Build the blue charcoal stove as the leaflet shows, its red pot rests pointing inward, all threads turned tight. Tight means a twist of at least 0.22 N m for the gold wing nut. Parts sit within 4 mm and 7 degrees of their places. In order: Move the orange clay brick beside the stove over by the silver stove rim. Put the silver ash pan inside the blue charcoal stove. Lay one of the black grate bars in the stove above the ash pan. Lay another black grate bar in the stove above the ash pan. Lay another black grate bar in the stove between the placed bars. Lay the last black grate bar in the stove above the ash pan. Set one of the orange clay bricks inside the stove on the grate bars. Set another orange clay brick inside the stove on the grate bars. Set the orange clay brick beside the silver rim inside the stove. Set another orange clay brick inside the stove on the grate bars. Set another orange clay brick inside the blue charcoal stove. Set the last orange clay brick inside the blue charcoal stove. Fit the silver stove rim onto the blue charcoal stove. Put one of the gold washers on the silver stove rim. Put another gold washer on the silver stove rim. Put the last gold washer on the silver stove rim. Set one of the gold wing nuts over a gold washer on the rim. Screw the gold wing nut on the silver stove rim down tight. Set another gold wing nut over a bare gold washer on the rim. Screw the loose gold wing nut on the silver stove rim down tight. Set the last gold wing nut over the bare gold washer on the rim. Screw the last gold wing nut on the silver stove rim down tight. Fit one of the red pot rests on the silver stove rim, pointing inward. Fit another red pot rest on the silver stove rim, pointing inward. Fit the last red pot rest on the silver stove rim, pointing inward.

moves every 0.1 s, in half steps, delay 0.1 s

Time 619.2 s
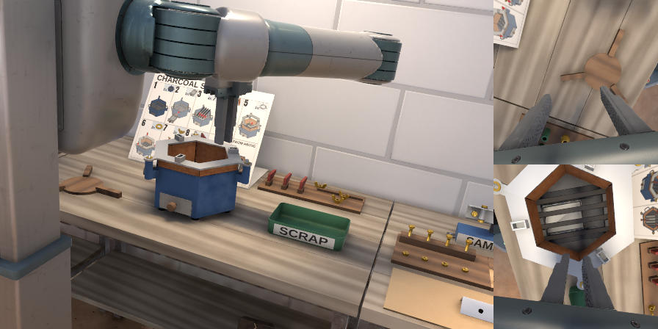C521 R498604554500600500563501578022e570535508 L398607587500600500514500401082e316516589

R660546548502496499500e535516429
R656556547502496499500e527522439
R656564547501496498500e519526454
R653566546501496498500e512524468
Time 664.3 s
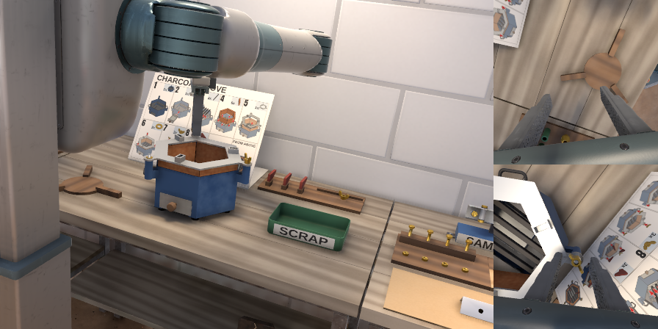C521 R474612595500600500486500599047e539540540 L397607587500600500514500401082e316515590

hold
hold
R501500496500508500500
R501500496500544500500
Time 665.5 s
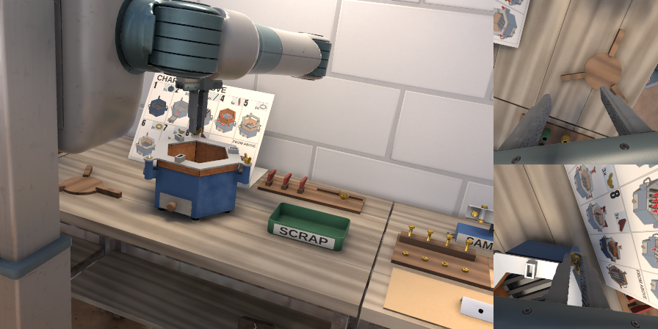C521 R474612596500600500582500557016e538542540 L398607587500600500514500401082e316516589

R501498496500640500500
R501498496500604500506
R501498496500564500500
R501498498500530500504
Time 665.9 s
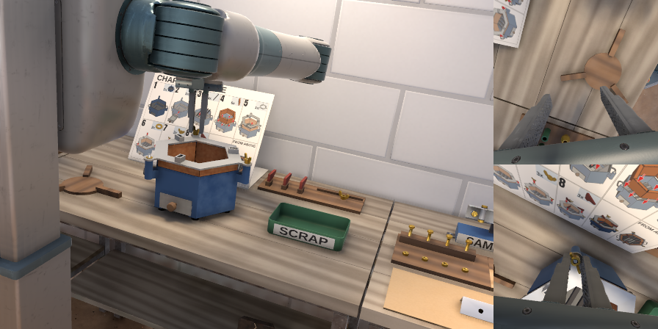C521 R474612595500600500599500489019e538544540 L398607587500600500514500401082e316516589

hold
hold
hold
hold
hold
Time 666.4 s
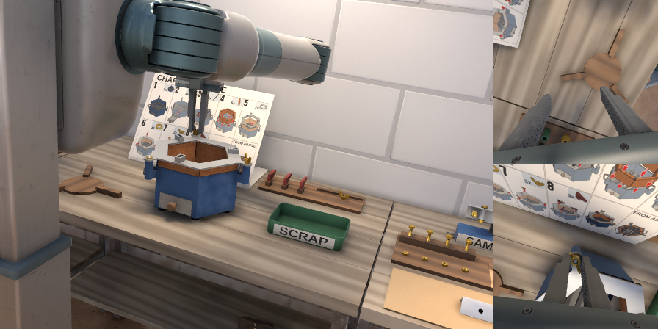C521 R474612595500600500598500479019e538544540 L397607587500600500514500401082e316516589

R501498498502508499511
hold
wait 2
R501498498500506500500
hold
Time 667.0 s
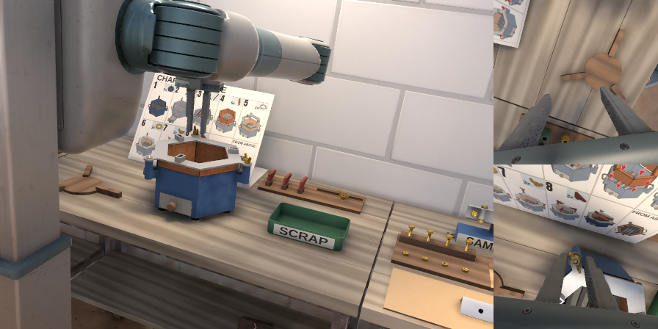C521 R474612595500600500597500477030e538544540 L397607587500600500514500401082e316516589

R501486498
R503464497
R515446496500496500500
R534438495500492500500
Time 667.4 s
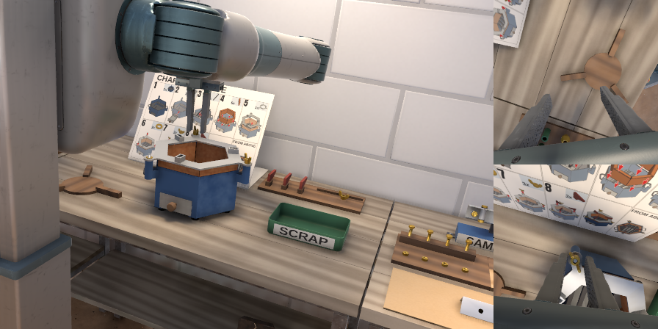C521 R474609595500600500597499476030e539542540 L398607587500600500514500401082e316516589

R566450492500484500500
R603474491500476500500
R636500490500468500500
R656524489501464502500
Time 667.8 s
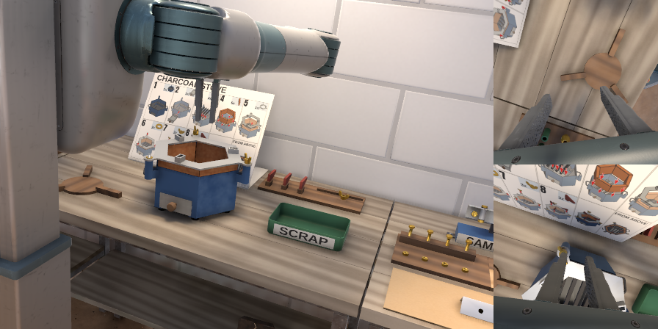C521 R482603595501600500598499483030e544539537 L397607587500600500514500401082e316516589

R667540488500462500500
R671548487500460500500
R671550487500460500500
R671552487500460500500
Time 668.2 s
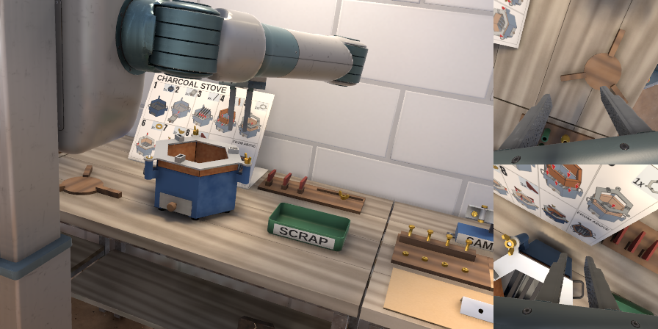C521 R507608594500600500600500503030e557541525 L398607587500600500514500401082e316516589

R671550487502460499500
R671550487502460499500
R671552487502460499500e537510445
R671552487501460498500
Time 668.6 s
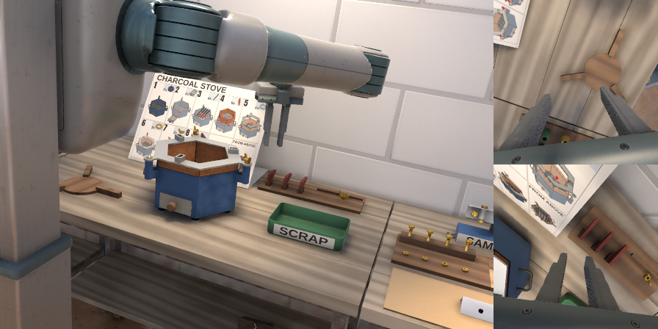C521 R536617591499600500596501527030e567544511 L398607587500600500514500401082e316516589

R671552487501458498500
R671552487501458498500
R666550486499460498500
R658546488501462498500
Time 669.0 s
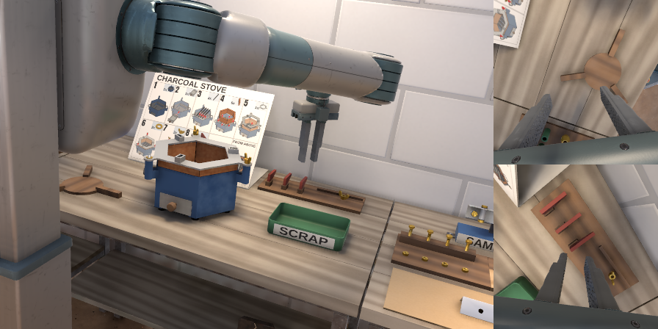C521 R563625590500600500588501547030e570546505 L398607587500600500514500401082e316516589

R636538490501468498500
R606530492501474498500
R569520494
R536510496501490498500
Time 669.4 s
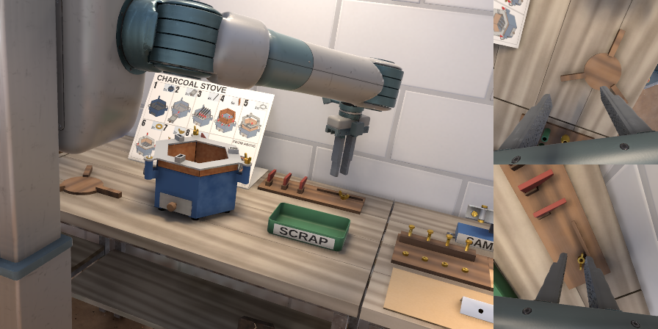C521 R584632588500600500579500561030e570548505 L398607587500600500514500401082e316516589

R516502498
hold
R501496498500500500500
hold
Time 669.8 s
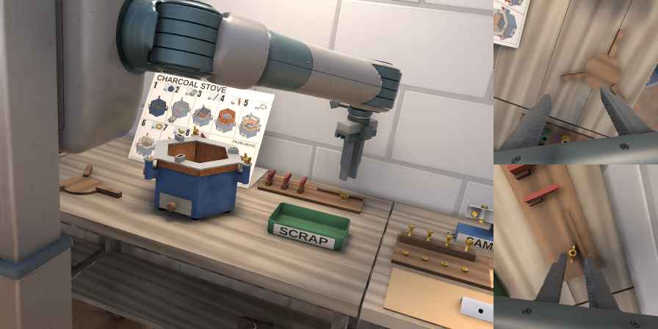C521 R587633588500600500577500564030e570549505 L398607587500600500514500401082e316516589

R498498499
hold
R495508497500500500495
R494522491500502500500
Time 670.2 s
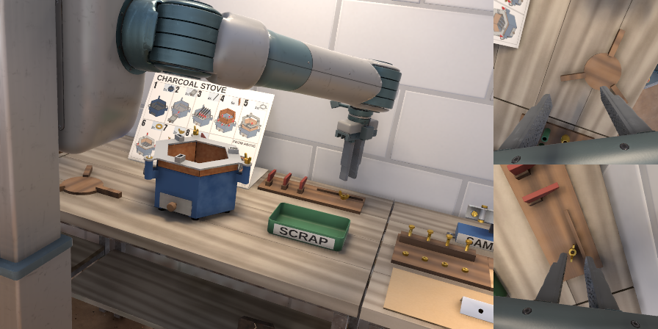C521 R587633588500600500577500564030e570549506 L398607587500600500514500401082e316516589

R492542488
R493558489
R496562493500502500500
R497552497
